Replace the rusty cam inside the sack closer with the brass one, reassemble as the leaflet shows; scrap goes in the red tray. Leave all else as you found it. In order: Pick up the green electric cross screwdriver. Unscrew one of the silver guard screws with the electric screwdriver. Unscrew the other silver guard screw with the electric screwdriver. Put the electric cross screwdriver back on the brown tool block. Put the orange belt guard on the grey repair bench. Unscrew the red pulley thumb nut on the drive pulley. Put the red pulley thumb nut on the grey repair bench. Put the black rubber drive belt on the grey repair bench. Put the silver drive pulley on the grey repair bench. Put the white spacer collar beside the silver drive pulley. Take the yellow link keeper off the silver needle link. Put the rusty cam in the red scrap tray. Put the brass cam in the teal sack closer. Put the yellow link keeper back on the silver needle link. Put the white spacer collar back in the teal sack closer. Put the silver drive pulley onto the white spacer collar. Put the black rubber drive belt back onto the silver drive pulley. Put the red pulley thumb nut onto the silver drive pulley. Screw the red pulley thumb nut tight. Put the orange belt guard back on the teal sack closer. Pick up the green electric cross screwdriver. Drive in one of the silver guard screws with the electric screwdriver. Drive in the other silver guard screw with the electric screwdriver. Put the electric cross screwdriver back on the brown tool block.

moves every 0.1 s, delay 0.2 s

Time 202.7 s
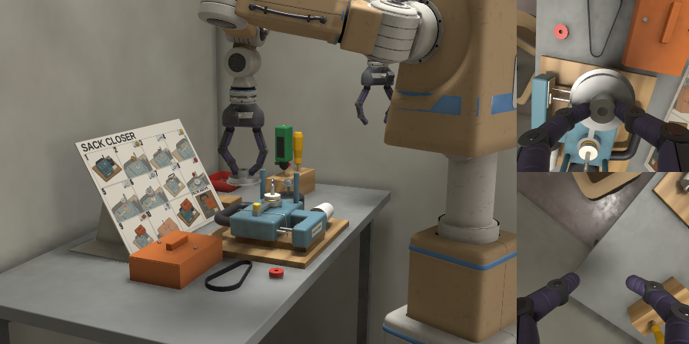C513 R582567696500600500402500478047t500468646i500532647e633476691 L492580600500600500402500519021t500519646i500481646e487490551

L522499546501497500500e522502546
L522499544501497500500e524504543
L520500541501497500500
L514506527
L508512512
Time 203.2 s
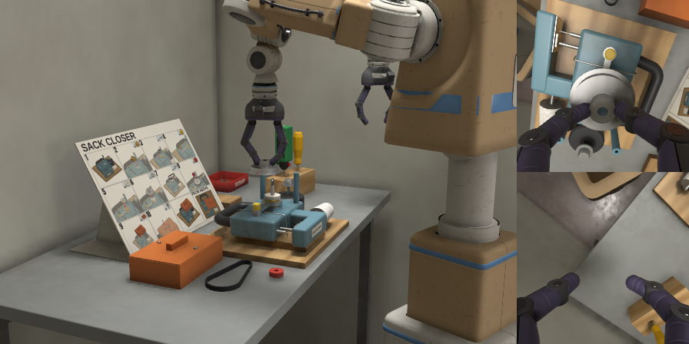C513 R582567696500600500402500478047t500468646i500532647e633476691 L503580623500600499401500513021t500519646i500481646e498488577

L502510502
L500505499
hold
hold
hold
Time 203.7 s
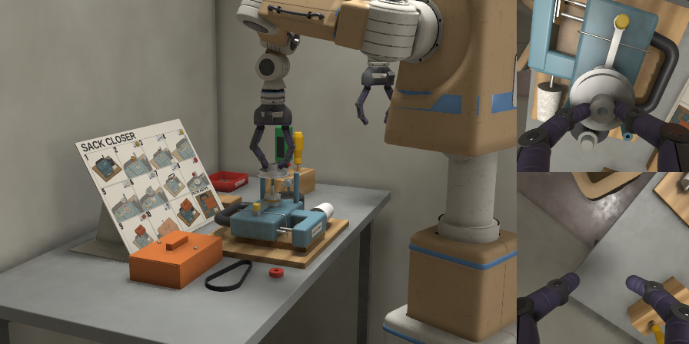C513 R582567696500600500402500478047t500468646i500532647e633476691 L508584634500600499401500511021t500519646i500481646e503492585

hold
hold
L500499496
hold
hold
hold
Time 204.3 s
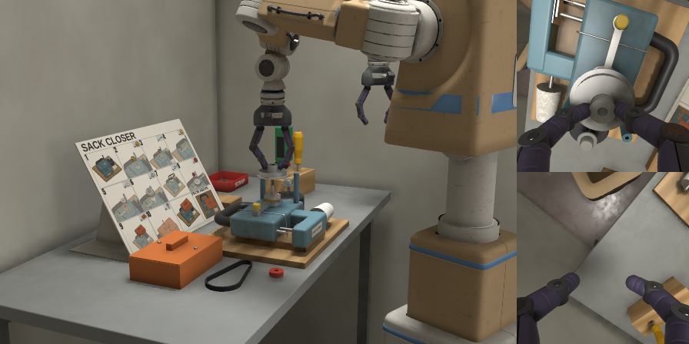C513 R582567696500600500402500478047t500468646i500532647e633476691 L508585634500600500401500511021t500519646i500481646e503492584

hold
L501500499
L500502499
L500503499
L501503498
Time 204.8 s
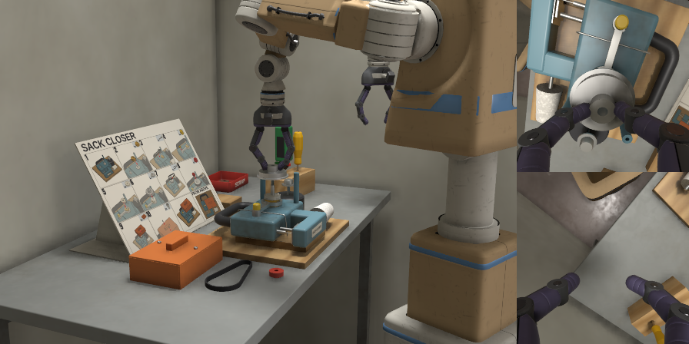C513 R582567696500600500402500478047t500468646i500532647e633476691 L508585634500600500401500511021t500519646i500481646e503493584

L501504498
L501504498
L501503498
L500503499
L500503499
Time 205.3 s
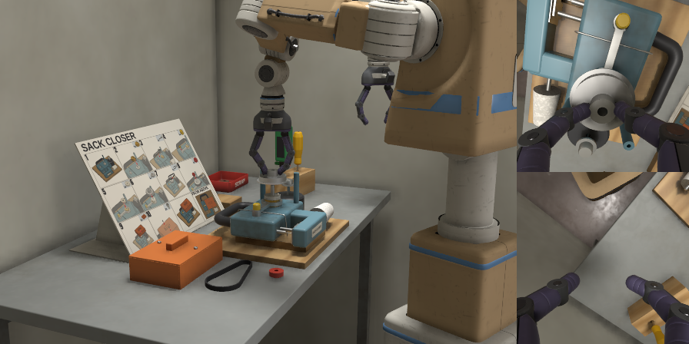C513 R582567696500600500402500478047t500468646i500532647e633476691 L508588634500600500401500511021t500519646i500481646e503495585

L501504499
L501504498
L501503498
L501503499
L501503499
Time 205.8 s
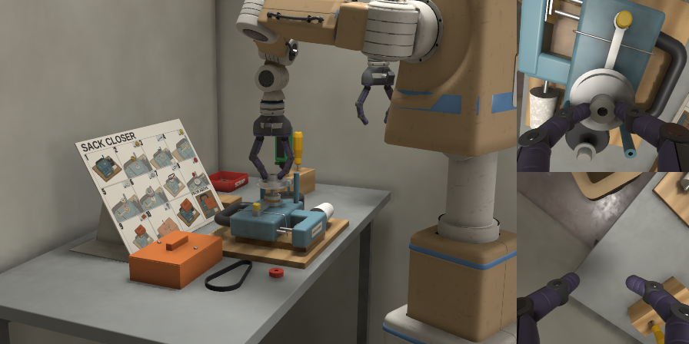C513 R582567696500600500402500478047t500468646i500532647e633476691 L508591633500600500401500511021t500519646i500481646e503497585

L501503498
L501504498
L501504498
L501503499
L500503499
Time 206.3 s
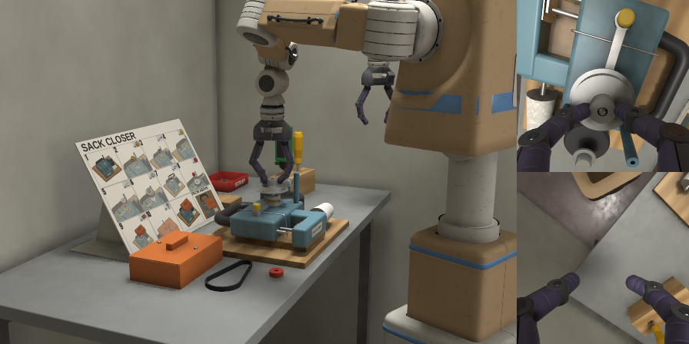C513 R582567696500600500402500478047t500468646i500532647e633476691 L508594633500600500401500511021t500519646i500481646e503498585

L500503499
L501503499
L501503499
L501502498
hold
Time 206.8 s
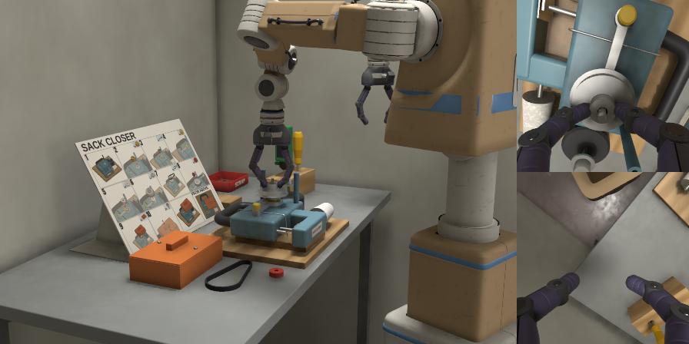C513 R582567696500600500402500478047t500468646i500532647e633476691 L508597634500600500401500511021t500518646i500481646e503500586

hold
Lt500494498i500508497
Lt500499500i500501500
Lt500502500i500498500
L501500499500499500500t500504500i500496500
Lt500508500i500493500
L501498499500500500500t500509500i500492500
L500494498t500508500i500493500
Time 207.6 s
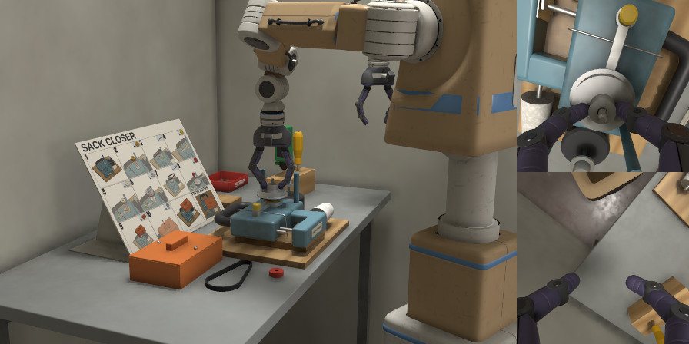C513 R582567696500600500402500478047t500468646i500532647e633476691 L508597634500600500401500511026t500521646i500479646e503501586

L500487498t500503500i500497500
L501479499t500499500i500501500
L501474497
L498473487500501500500
L495478475
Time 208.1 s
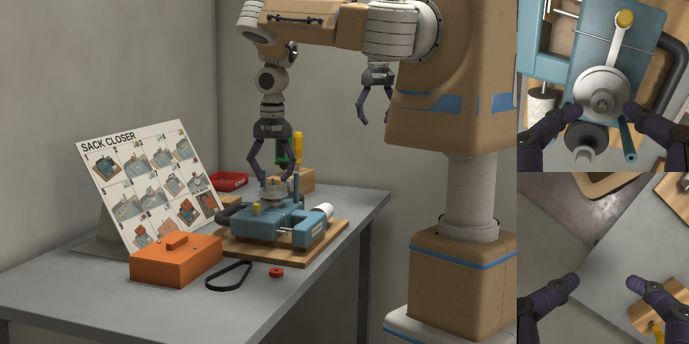C513 R582567696500600500402500478047t500468646i500532647e633476691 L508591634500600500401500511040t500528646i500472646e503498585

L491490463500502500500e481488470
L489502454
L489508451499502499500
L488509450
L489509451499502500500
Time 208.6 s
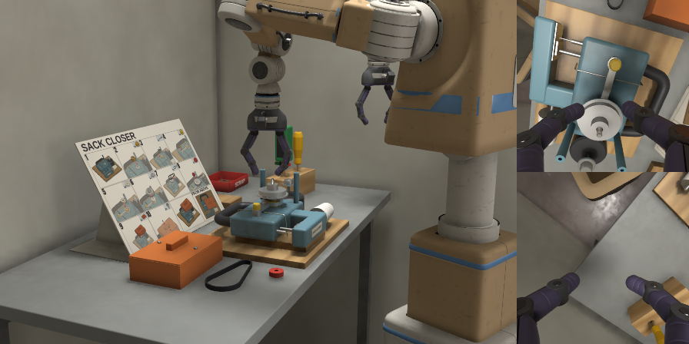C513 R582567696500600500402500478047t500468646i500532647e633476691 L504586617500600501401499513038t500527646i500473646e494491571

L489509451500502500500
L489509453
L489510453500502500500
L490516455499502500500
L492522459499502500500
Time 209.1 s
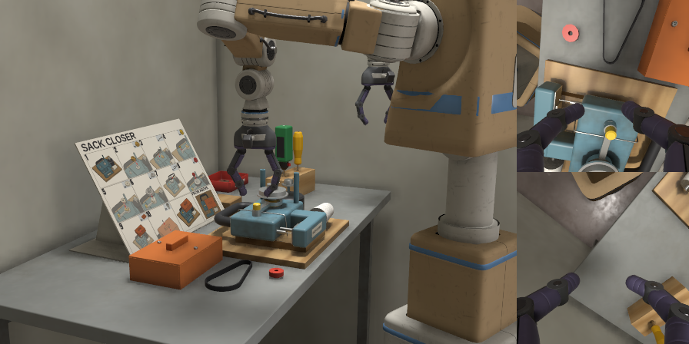C513 R582567696500600500402500478047t500468646i500532647e633476691 L497591591500600501401500517038t500527646i500473646e486494547

L494528469
Re496501499 L496533478500502501500e500524485
L497536487e501529495
L499535493500501500500e501526501
L501529497500501500500
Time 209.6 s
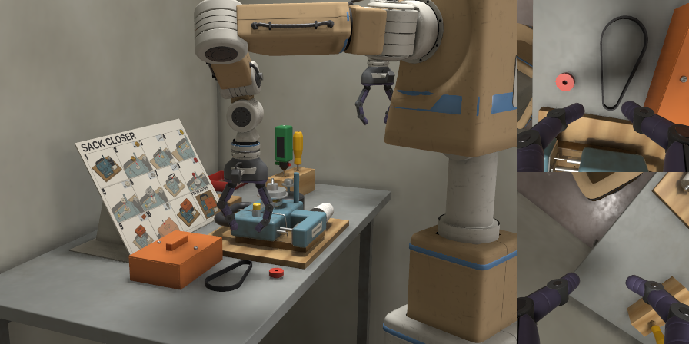C513 R582567696500600500402500478047t500468646i500532647e633476691 L493607573500600500402500520038t500527646i500473646e485504531

L502520499
L502509500
hold
hold
hold
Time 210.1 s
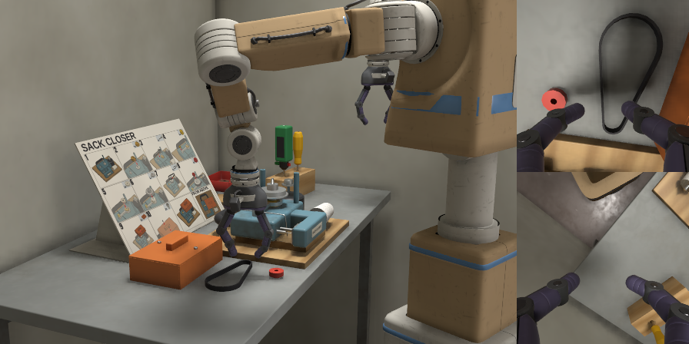C513 R582567696500600500402500478047t500468646i500532647e633476691 L492619572500600500402500521038t500527646i500473646e485513532

hold
L501498501
L502498501
L502498501
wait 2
Lt500495500i500505500
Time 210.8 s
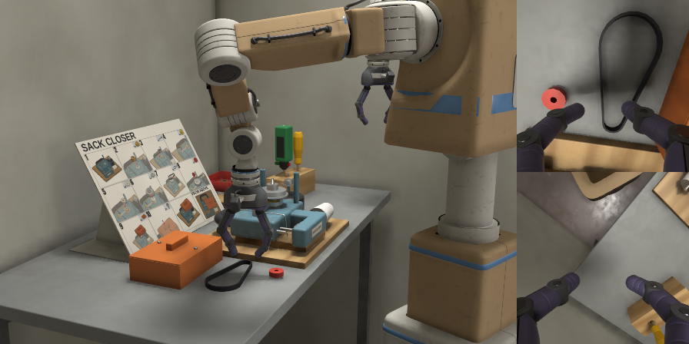C513 R582567696500600500402500478047t500468646i500532647e633476691 L493619573500600500402500521038t500527646i500473646e485513532

Lt500498500i500503500
Lt500489497i500516496
Lt500495500i500504500
Li500503501
L501500500t500499502i500500502
L502508500t500495499i500508498
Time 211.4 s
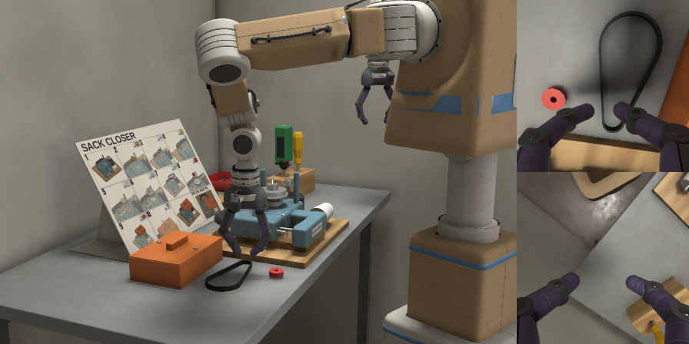C513 R582567696500600500402500478047t500468646i500532647e633476691 L493619573500600500402500521019t500519645i500483645e485513532

L503516501t500484493i500524489
L503520501t500495498i500507498
L502519500t500504502i500493503
L501513499t500508504
L501505499
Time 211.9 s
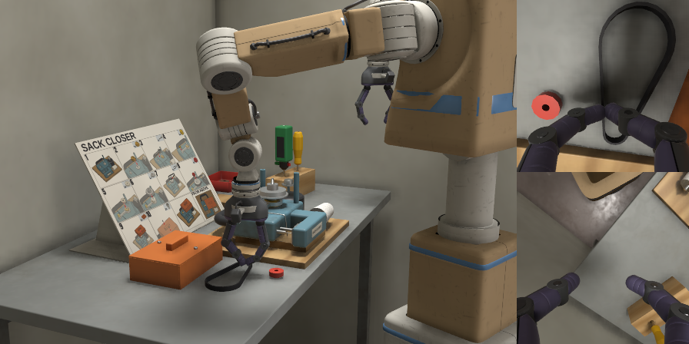C513 R582567696500600500402500478047t500468646i500532647e633476691 L493626573500600500402500521000t500510643i500494642e485516535

hold
hold
Lt500495500i500504500
L502499500500499500500
L502499500t500495500
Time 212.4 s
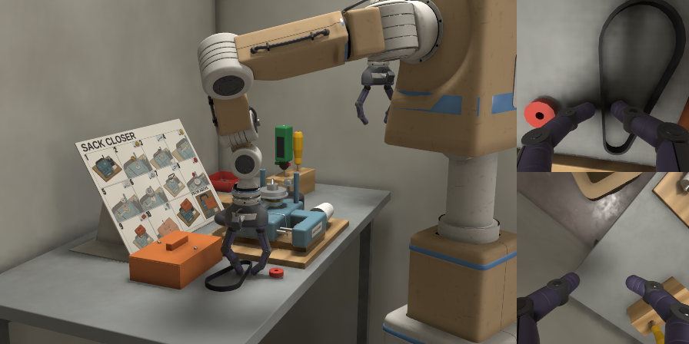C513 R582567696500600500402500478047t500468646i500532647e633476691 L493629573500600500402500521016t500516646i500484646e486519536

Lt500495500i500504500
Lt500496500i500504500
Lt500495500i500504500
Lt500495500i500504500
Lt500499500i500501500
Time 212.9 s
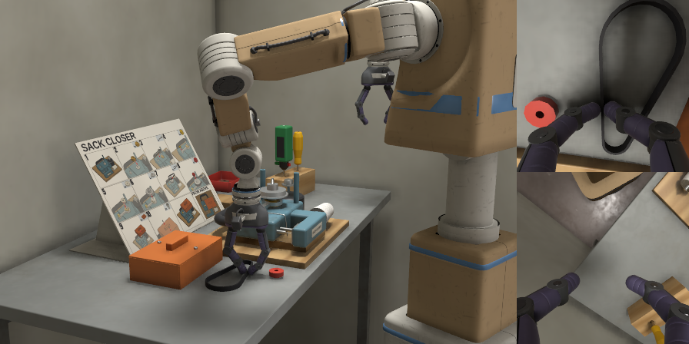C513 R582567696500600500402500478047t500468646i500532647e633476691 L493629573500600500402500520002t500509646i500490646e486519536

Lt500491495i500515493
Lt500482489i500528483
Lt500476485i500535476
L501497500
L501488500
L501477501
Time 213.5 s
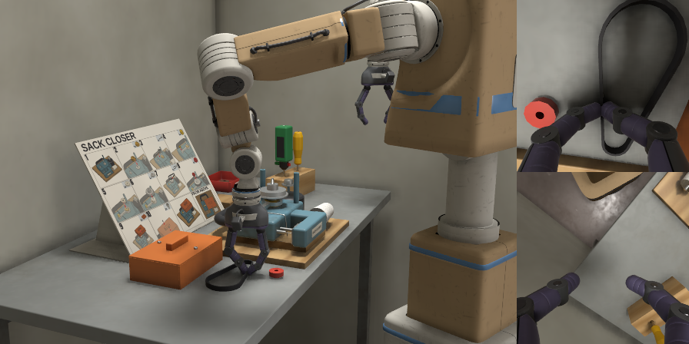C513 R582567696500600500402500478047t500468646i500532647e633476691 L493629573500600500402500520000t500506645i500493646e486519536

L503465503
L504455507e497476498
L504450508e497471499
L505446510
L506446512499501500500
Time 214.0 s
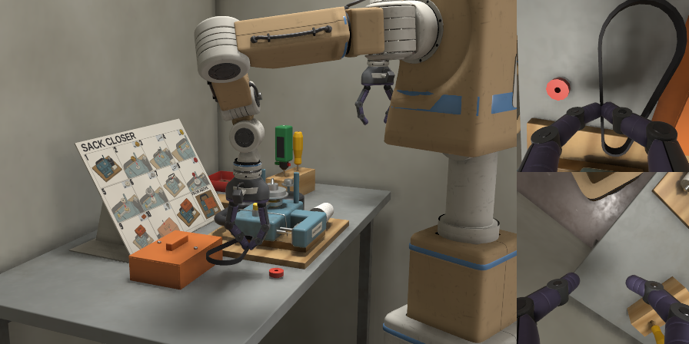C513 R582567696500600500402500478047t500468646i500532647e633476691 L494615574500600500402500520000t500506645i500493645e485511533

L508448516
L512454526
L515462536e503470538
L518474545e507474551
L519485549e510484553
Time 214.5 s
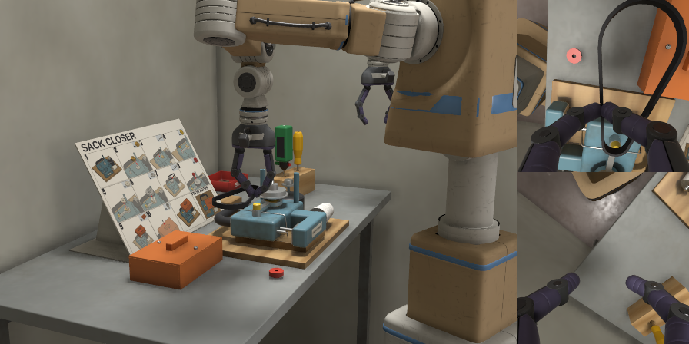C513 R582567696500600500402500478047t500468646i500532647e633476691 L497589583500600501402499521000t500506645i500493645e485497536

L520494550
L520498550
L521499551
L521500550
L520500550
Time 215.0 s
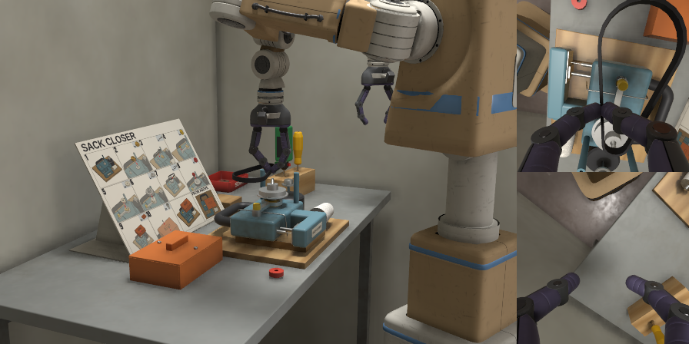C513 R582567696500600500402500478047t500468646i500532647e633476691 L507582612500600499402500521000t500506645i500493645e491490563

L519499549
L519499548
L518502545
L513512532
L507521516
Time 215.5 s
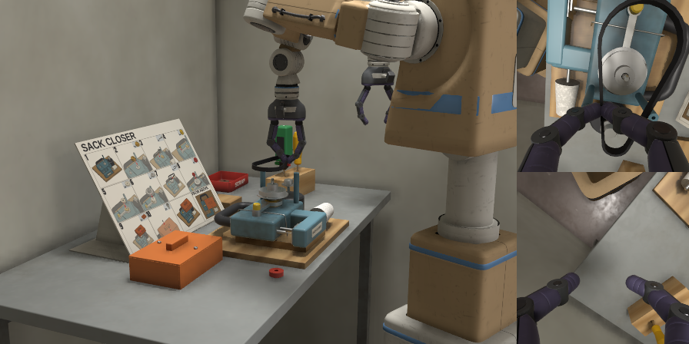C513 R582567696500600500402500478047t500468646i500532647e633476691 L518582639500600499402501521000t500506645i500493645e507492588

L501524505
L499522500
L499514498
L500507497
L500502498
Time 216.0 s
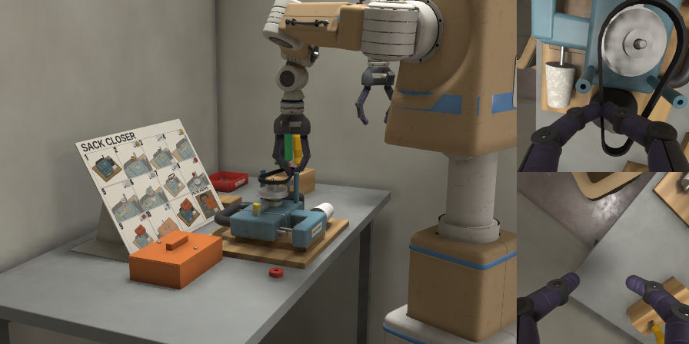C513 R582567696500600500402500478047t500468646i500532647e633476691 L520593647500600499402500521000t500506645i500493645e517501597

hold
hold
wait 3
L500499496
hold
hold
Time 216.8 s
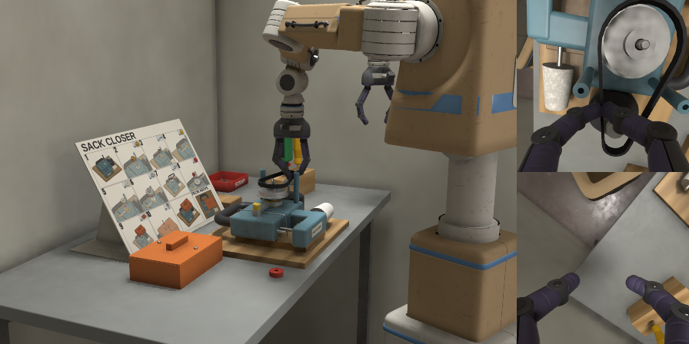C513 R582567696500600500402500478047t500468646i500532647e633476691 L520595647500600500402500521000t500506645i500493645e516502597

hold
hold
L500500498500501499500
L500502498499501498500
L499502498499500497500
L500502498
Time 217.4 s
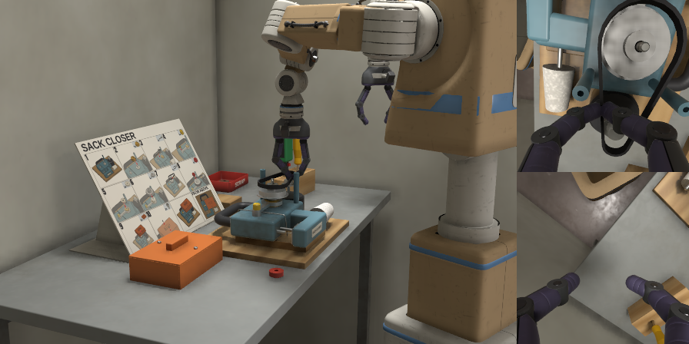C513 R582567696500600500402500478047t500468646i500532647e633476691 L520595646501600499402501522000t500506645i500493645e516502597

L499503498
L500503498
L501503498
L501503498
L500504498
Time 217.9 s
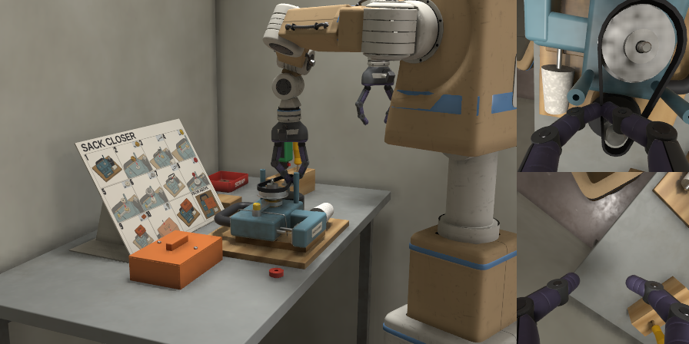C513 R582567696500600500402500478047t500468646i500532647e633476691 L520597647503600499402503522000t500506645i500493645e517504598

L500504498t500478487i500535476
L501503498
L501502498500500500500
hold
hold
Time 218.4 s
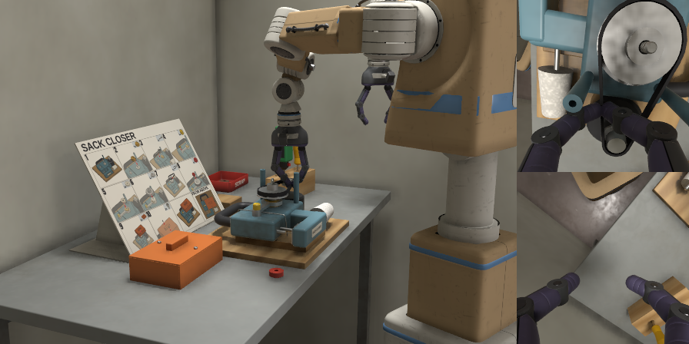C513 R582567696500600500402500478047t500468646i500532647e633476691 L520600646503600499402503522000t500506645i500493645e517506598

Lt500481489i500530481
Lt500492496i500514493
Lt500501500i500499500
Lt500503500i500497500
Lt500504500i500496500
Lt500515500i500486500
Lt500522500i500479500
L501497498t500518501i500483501
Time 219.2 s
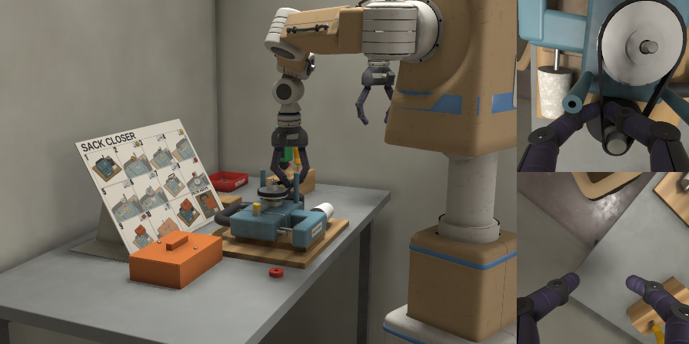C513 R582567696500600500402500478047t500468646i500532647e633476691 L520600646503600498402503522002t500508645i500490646e517506598

L501491498
L500482498
L500471497
L500464494e497474496
L499465484500501500500
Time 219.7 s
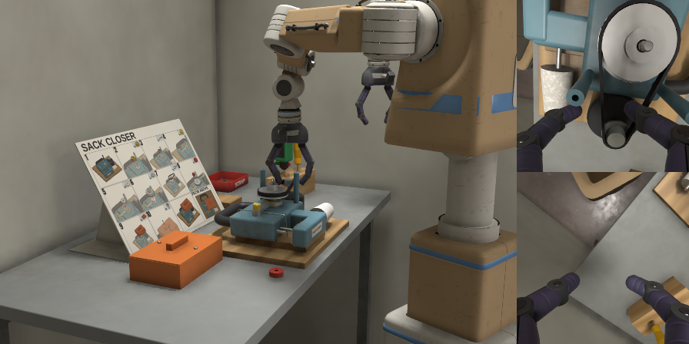C513 R582567696500600500402500478047t500468646i500532647e633476691 L520598647503600499402503522043t500530646i500471647e517504598

L496472471500502500500
L493487457500503500500
L492499449500503500500
L492505445499503500500
L492506444499503500500
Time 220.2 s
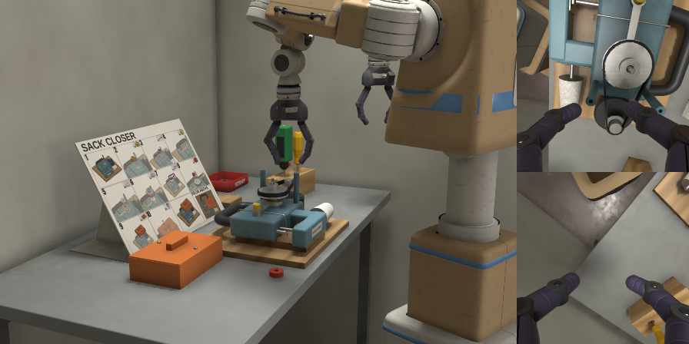C513 R582567696500600500402500478047t500468646i500532647e633476691 L518582636502600499403502524044t500531646i500470647e506492587

L492505446499503500500
L492505445499503499500
L492505446499503499500
L492506445499503500500e485502455
L492506446500503501500e489503454
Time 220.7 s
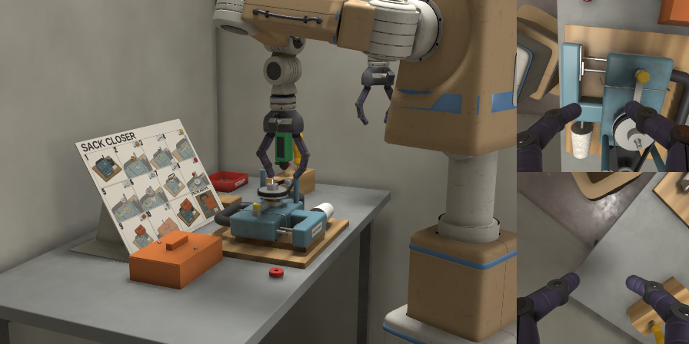C513 R582567696500600500402500478047t500468646i500532647e633476691 L514585610501600500404501529044t500531646i500470647e491493564

L493508447500503501500e492508453
L494516452499503500500e495512459
L494525458499503500500
L496533470500503500500
L498538481500503501500
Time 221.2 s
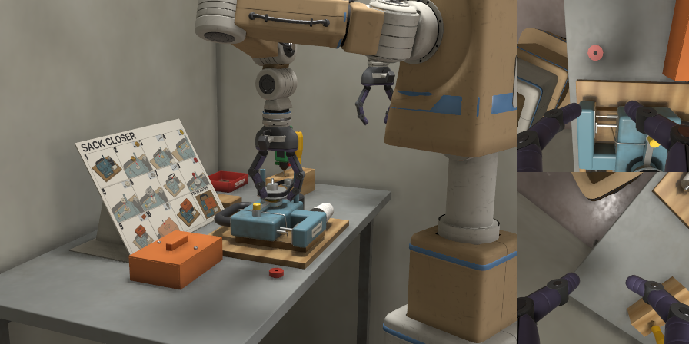C513 R582567696500600500402500478047t500468646i500532647e633476691 L509591579501600500406501535044t500531646i500470647e485497539

L499540490500503501500
L501539496500502501500
L502532499
L501522499501501501500
L501510500
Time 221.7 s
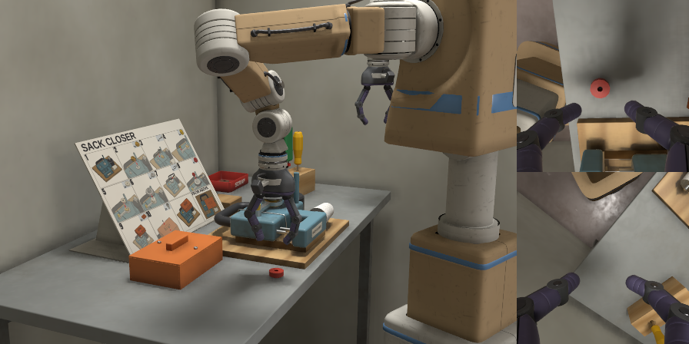C513 R582567696500600500402500478047t500468646i500532647e633476691 L507612570501600499408501540044t500531646i500470647e485510533

hold
L502499500
hold
L502500500
L503507500
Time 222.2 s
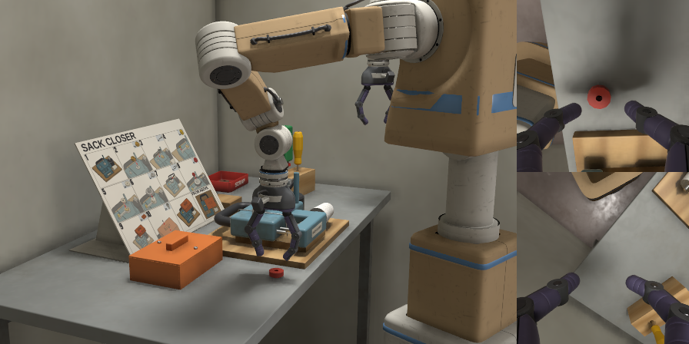C513 R582567696500600500402500478047t500468646i500532647e633476691 L507618570500600500409500541044t500531646i500470647e485514533

L505516499
L505521499
L503520499
L501512499
L501505500
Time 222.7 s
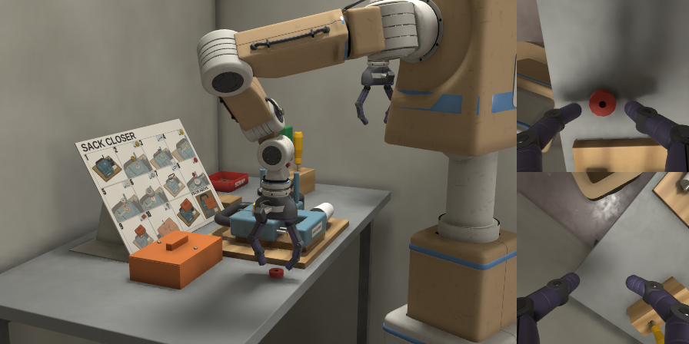C513 R582567696500600500402500478047t500468646i500532647e633476691 L508625569500600500409500541044t500531646i500470647e486518535

hold
hold
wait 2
Lt500495500i500505500
L502498500
Lt500495500i500505500
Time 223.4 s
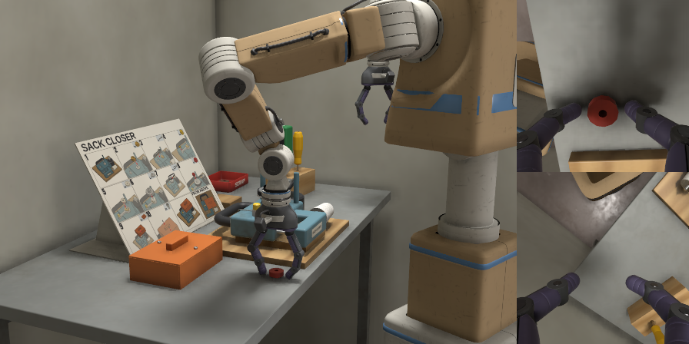C513 R582567696500600500402500478047t500468646i500532647e633476691 L508629569500600500409500541044t500531646i500470647e486521536

Lt500495500i500505500
Lt500495500i500505500
Lt500495500i500505500
Lt500495500i500505500
Lt500497499i500505499
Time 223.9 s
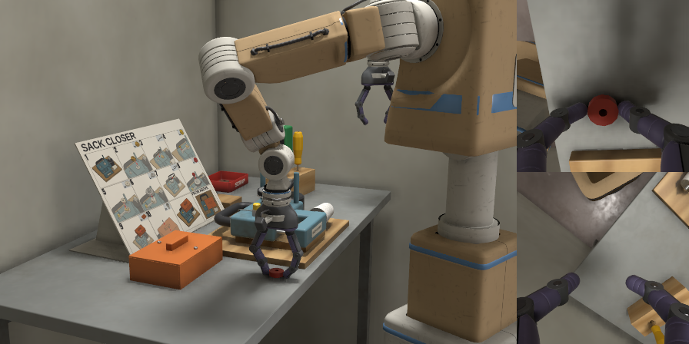C513 R582567696500600500402500478047t500468646i500532647e633476691 L509629570500600500409500541029t500523646i500477647e486521536

Lt500492497i500512496
L501497500t500488495i500519493
L501489500t500487495i500520492
L501479501500499500500t500487495i500521492
L501471502500494500500
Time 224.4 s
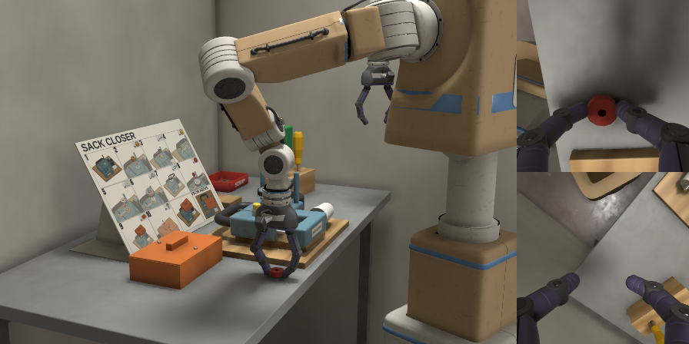C513 R582567696500600500402500478047t500468646i500532647e633476691 L509628570500600500409500541025t500520646i500479647e486521536

L501465504500488500500
L501462505499484500500
L501459506499482500500
L501458507499482500500
Re498501499 L501460508499482500500e499475506
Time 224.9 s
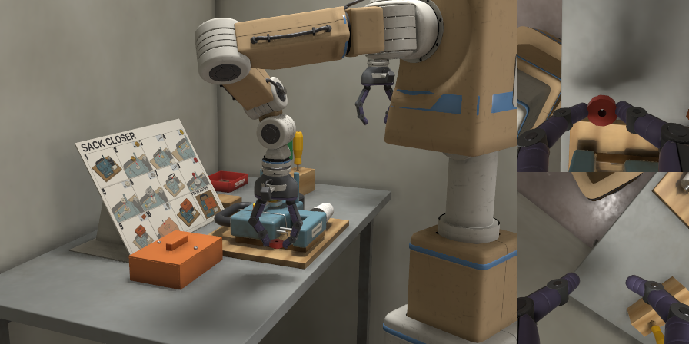C513 R582567696500600500402500478047t500468646i500532647e633476691 L508611571500600501403500523024t500520646i500479646e485512533

Re498501499 L502462510499481500500e499475508
L502466513499482500500e500480512
L501470518500482500500e501480515
L501475521500482499500e503476520
L501480525499482499500e504479526
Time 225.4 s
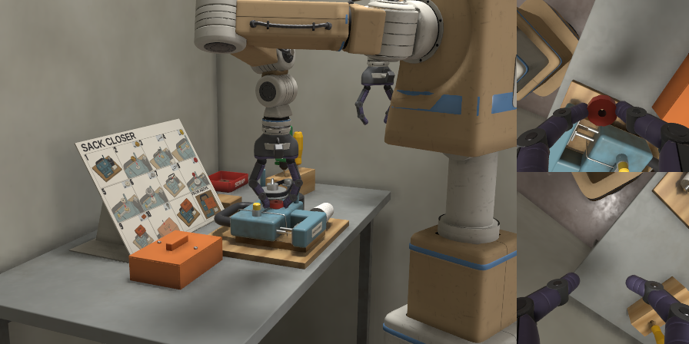C513 R582567696500600500402500478047t500468646i500532647e633476691 L508593576500600500400500493024t500520646i500479646e484500535

L501484529499482500500
L501489534500482500500
L501493537501482500500
L501497538500482500500
L501499540500482500500
